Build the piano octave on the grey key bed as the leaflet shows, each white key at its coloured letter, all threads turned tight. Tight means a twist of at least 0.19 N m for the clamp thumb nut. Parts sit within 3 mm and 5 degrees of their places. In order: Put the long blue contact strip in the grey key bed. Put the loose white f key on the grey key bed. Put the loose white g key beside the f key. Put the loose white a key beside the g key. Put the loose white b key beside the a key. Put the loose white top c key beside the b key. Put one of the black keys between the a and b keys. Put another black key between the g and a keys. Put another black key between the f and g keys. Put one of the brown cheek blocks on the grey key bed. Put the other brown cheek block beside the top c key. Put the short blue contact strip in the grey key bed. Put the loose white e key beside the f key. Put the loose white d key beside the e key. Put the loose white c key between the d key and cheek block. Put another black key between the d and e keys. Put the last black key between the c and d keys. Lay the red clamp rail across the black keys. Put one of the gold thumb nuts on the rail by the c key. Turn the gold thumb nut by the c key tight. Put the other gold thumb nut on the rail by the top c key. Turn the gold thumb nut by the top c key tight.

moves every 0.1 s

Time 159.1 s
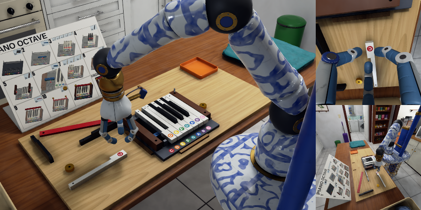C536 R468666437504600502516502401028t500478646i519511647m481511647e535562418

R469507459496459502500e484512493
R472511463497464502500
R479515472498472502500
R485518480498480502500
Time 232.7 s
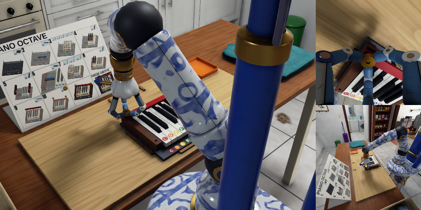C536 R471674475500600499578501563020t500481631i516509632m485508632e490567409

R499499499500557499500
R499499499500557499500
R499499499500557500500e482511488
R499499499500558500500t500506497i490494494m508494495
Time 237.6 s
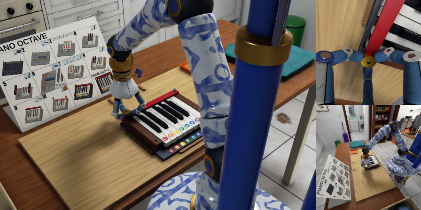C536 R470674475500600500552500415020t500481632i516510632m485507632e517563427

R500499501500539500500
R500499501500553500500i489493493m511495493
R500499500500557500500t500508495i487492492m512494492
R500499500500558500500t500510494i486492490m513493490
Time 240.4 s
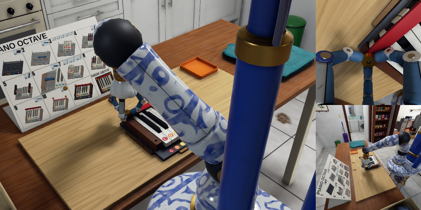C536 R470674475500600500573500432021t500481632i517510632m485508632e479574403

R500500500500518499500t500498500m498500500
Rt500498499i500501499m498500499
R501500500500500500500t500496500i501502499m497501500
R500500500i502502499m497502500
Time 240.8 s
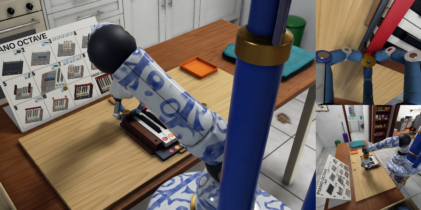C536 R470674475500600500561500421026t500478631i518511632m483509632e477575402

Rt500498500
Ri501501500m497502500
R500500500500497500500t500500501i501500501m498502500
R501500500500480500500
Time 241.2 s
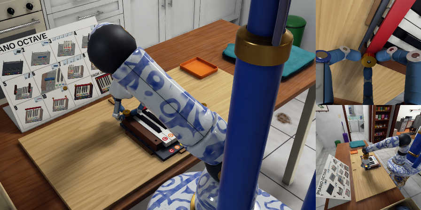C536 R470674475500600500562500422031t500476632i520512632m480511632e477575402

R501499500500459500500
R501499500500449500500
R501500500500447500500
R501500500500447500500
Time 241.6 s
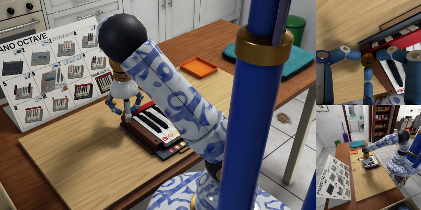C536 R471674475500600500598500482032t500477633i521512633m479512633e483571405

R501499501500447500500
R500499501500447500500
R500499500500446501500e512494508
R500500500500446501500
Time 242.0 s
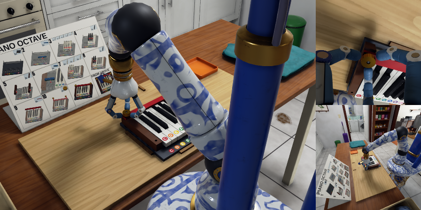C536 R471674475500600500586500551032t500477633i521512633m479512633e490567409

R500500500500447500500
R500500501500446500500
R500499501500447500500
R500499500500447500500
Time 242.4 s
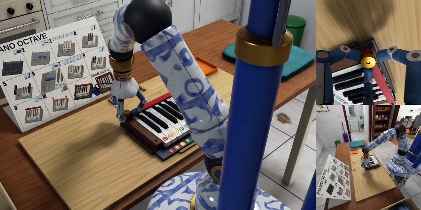C536 R471674475500600500512500599032t500477633i521512633m479512633e496565413

R500500500499446500500
R500500501499447500500
R500500501500447500500
R500500500500447500500
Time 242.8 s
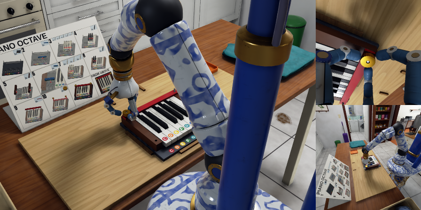C536 R470674475500600500435500576032t500477633i521512633m479512633e501563417

R500499499500447500500
R499499500500447500500
R499500500500447500500
R500500500500446500500
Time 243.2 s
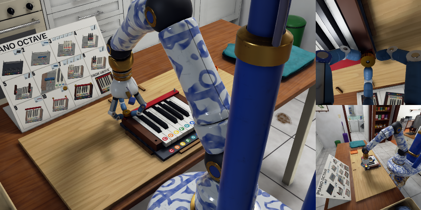C536 R470674475500600500401500515032t500477633i521512633m479512633e506563420

R500500499499447500500
R500500499499447500500e507500506
R500500500500447500500t500503500i498499500m502499500
R500500499500447501500t500505500i496497500m504498500
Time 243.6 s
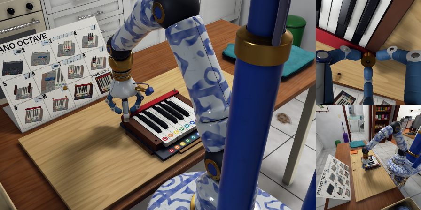C536 R470674475500600499429500430031t500477633i520512633m479512633e510562423

R501500499500447501500t500505500i496497500m504498500
R501500500500446500500t500501500i496497500m504498500
R500500500500449500500t500498500i495498500m504498500
R499500500500467500500t500499499i499500499m501500499
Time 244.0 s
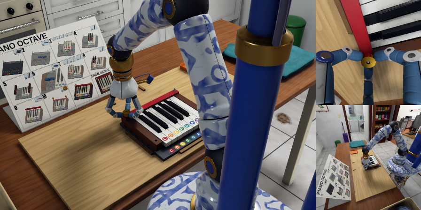C536 R470674475500600499492499400024t500480633i517510633m483510633e515563426

Rt500505497i494496495m506497496
Rt500510495i489492491m511494492
R500499500500500500500t500512493i484489488m515492489
R500499500t500509494i486491490m512493491
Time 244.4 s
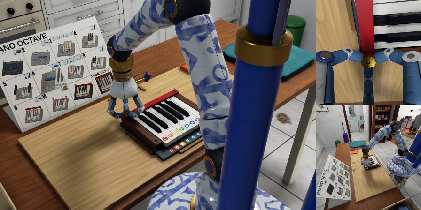C536 R470674475500600499512499401020t500482632i515510632m486508631e515563426

R500499500500503500500t500506496i490493493m509495494
R500499500500523500500
R500499500500545500500
R499499501500555500500t500508496i489493493
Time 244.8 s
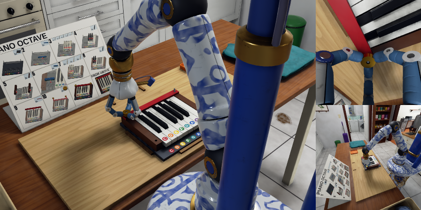C536 R470674475500600499477499403020t500481632i515510632m486508631e513563425

R500499501500557500500t500509495i487492492m511494493
R500499501500557500500t500510494i486492490m512493491
R500499500500558500500t500510494i485491489m513492491
R500499500500558500500e487500490
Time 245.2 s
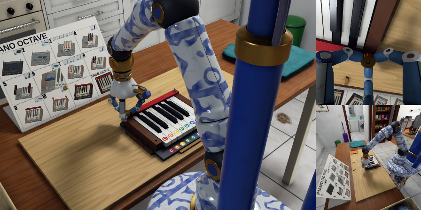C536 R470674475500600500410500456020t500481632i515510632m486508631e509562422

R500499500500558500500
R500499500500557500500
R501499500500557500500
R501499500500558500500
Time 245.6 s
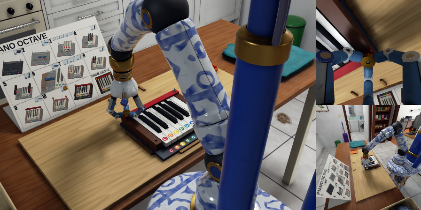C536 R470674475500600500409500541019t500481632i515510632m486508631e503563418

R501499500500558500500
R500499500499557500500
R500499499499557500500e486504490
R500499499500558500500
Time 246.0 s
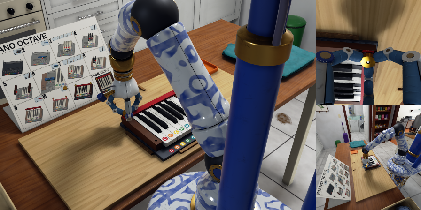C536 R471674475500600499485501599019t500481632i515509632m486509631e498564415

R500499499500558499500
R500499499500557499500
R499499499500558499500
R499499499500558500500t500511493i484494489m510489491
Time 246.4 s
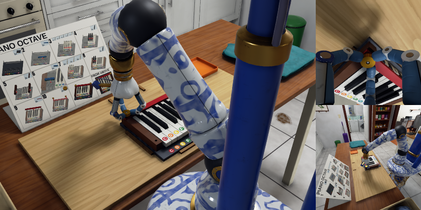C536 R471674475500600499567501575020t500481632i516505632m489514631e492566411

R500499498500558500500
R500499498500558499500i483500490m507483490
R500500498500558499500e482510488
R500499498500558499500i482504491m505480490
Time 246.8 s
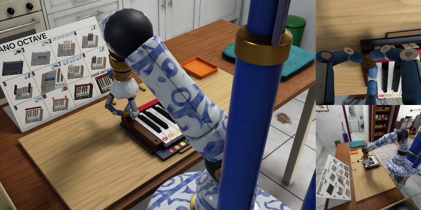C536 R470674475500600499600500497019t500483631i517502631m491516631e485570407

R500499499500483500500i481505491m504478490
hold
Ri482505491m505478489
hold
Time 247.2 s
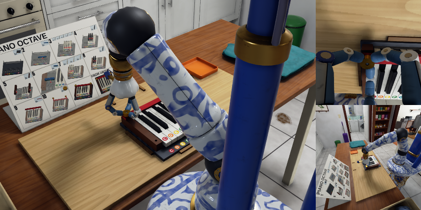C536 R470674476500600499598500522019t500482631i514506631m485513632e487569408

hold
R500500497500506500500t500510493i483503490m510479487
R500500497500513500500t500511493m511479487
R500499497500515500500i482503490
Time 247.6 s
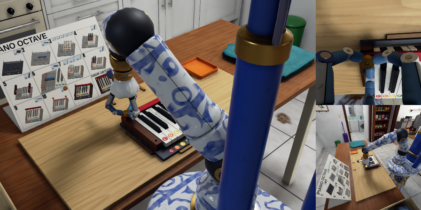C536 R471674476500600499599500510019t500482631i510511631m486512631e486569408

R499499497500513500500t500512492i485498490m511478486
R500500499500500500500
hold
Ri487497491m510478486
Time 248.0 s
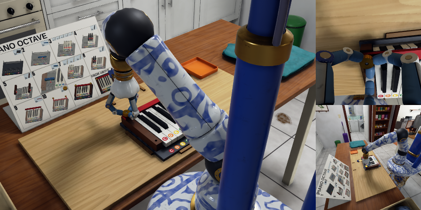C536 R471674476500600499600501508019t500481631i510511631m486512631e486569408

hold
hold
R500500500
hold
Ri488497492m510478486
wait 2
R500500500500500500500
Ri489497493
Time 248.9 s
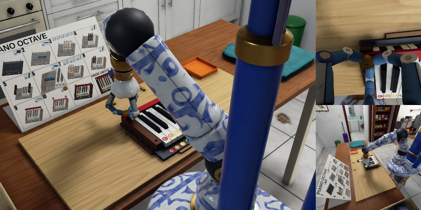C536 R471674476499600499600501509019t500481631i510511631m486512631e486569408

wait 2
Rt500509495i493498496m508486492
Rt500502499i498499499m502496499
Rt500499500i501500500m499500500
Rt500499500i501501500
Rt500498500i501502500m498500500
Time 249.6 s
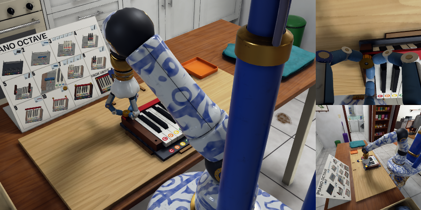C536 R471674476499600499600501508023t500479632i512511631m485514632e486569408

Rt500498500i502502500m497500500
Rt500496500i503503500m496501500
Rm496501500
Rt500499500i502501500
Ri505500500m498499500
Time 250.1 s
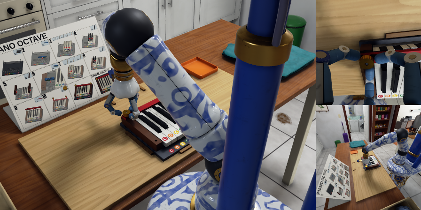C536 R471674476500600499600501508030t500475632i514514631m481514632e486570408

Ri506499501
hold
Rt500500501m499499501
Ri502500501
hold
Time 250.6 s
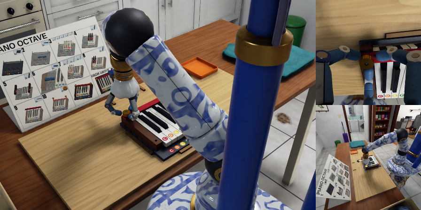C536 R471674476500600499600501508032t500476632i520513632m479513632e486570408

R500498500
R500492500
R503486501500498500500
R512484504500492500500
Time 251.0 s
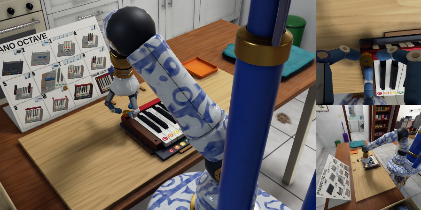C536 R471672476499600499600501508033t500476633i521513633m479513633e487568407

R524484509500483500500
R536488514500474500500
R544492518500468500500
R551495522500463500500
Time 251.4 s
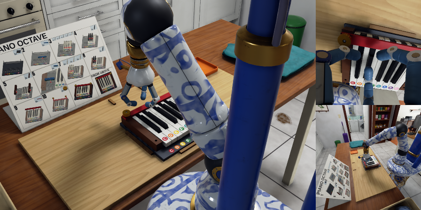C536 R486666481499600499590501544033t500476633i521513633m479513633e497563411

R554499523501460500500
R556502523501459499500
R556503522501459499500
R554506522500460499500
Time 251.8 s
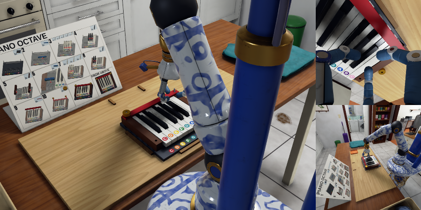C536 R508666490500600500554500584033t500476633i521513633m479513633e509561421

R553509522500461499500
R547514520500465500500
R540517516501470500500
R528520512501479500500
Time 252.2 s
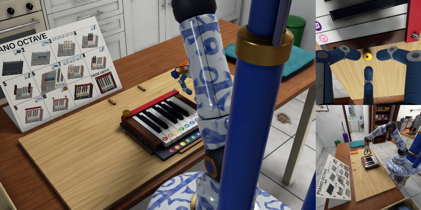C536 R532672499500600499496500600033t500476633i521513633m479513633e520565431

R518521507500487500500
R509517504501493499500
R503511501
hold
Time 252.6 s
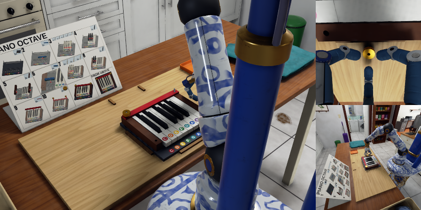C536 R537680500500600500483500599033t500476633i521513633m479513633e522568436

R500501500500500500500
hold
hold
R500506501
